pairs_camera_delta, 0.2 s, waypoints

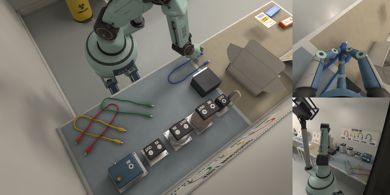R 315 -260 1154, 56 -3 83, 77 38 -51, 3, tips 0 -10 147, 7 4 145, -8 6 148. Base. Camera 991, -2 -41 -91

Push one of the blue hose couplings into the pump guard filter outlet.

position x=-12 y=+0 z=-52 rotation rx=+5.9 ry=+3.4 rz=+6.3 grip=-3 thumb thumb_x=+0 thumb_y=+6 thumb_z=-3 index index_x=-4 index_y=-2 index_z=-2 middle middle_x=+10 middle_y=-6 middle_z=-5 | base forward=+0 left=+0 turn_left=+0.0
